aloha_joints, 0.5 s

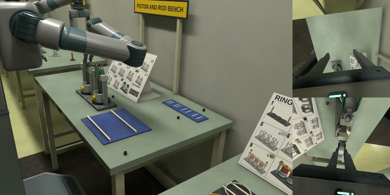R joints 72 26 -74 132 75 -74 13, 416 69 229, 0 55 -83, -100 0 0, 22. L joints 94 65 -75 117 100 -106 144, 501 380 328, 0 0 -100, 100 3 0, 100. Torso joints 801. Base. Camera -129 -1360 604, 52 77 -38, 83 -56 1
[1.641, 1.141, -1.302, 2.034, 1.750, -1.851, 2.522, 0.78, 1.258, 0.451, -1.285, 2.309, 1.316, -1.293, 0.227, 0.17, 0.801, 0.000, 0.000, 0.000]

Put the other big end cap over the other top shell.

[1.640, 1.140, -1.302, 2.032, 1.751, -1.851, 2.522, 0.47, 1.256, 0.452, -1.286, 2.306, 1.316, -1.292, 0.224, 0.28, 0.801, 0.000, 0.000, 0.000]
